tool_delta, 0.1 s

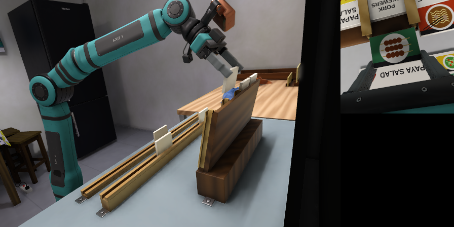R 164 67 553, 57 72 -39, 57 0 82, 87. Camera 373, -3 30 95, 99 11 0

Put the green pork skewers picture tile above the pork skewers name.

R490499514500500500491
